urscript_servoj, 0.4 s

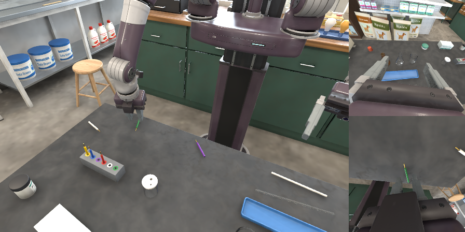R joints 6 68 5 76 -8 44 -21, 490 -255 48, -22 -8 -97, 37 -93 -1, 28. L joints 25 10 60 84 -51 -41 -159, 561 294 249, 85 -17 -50, -22 -98 -4, 94. Torso joints 836. Camera 941 133 542, -68 -34 -65, -46 89 1
servoj([0.1029, 1.1930, 0.0813, 1.3236, -0.1438, 0.7598, -0.3651]) # right
rq_move(178) # right
servoj([0.4334, 0.1688, 1.0483, 1.4633, -0.8957, -0.7156, -2.7741]) # left
rq_move(0) # left
set_torso([0.836])

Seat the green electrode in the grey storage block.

servoj([0.0967, 1.2192, 0.0750, 1.2956, -0.1519, 0.7856, -0.3536]) # right
servoj([0.4339, 0.1694, 1.0480, 1.4630, -0.8969, -0.7163, -2.7733]) # left
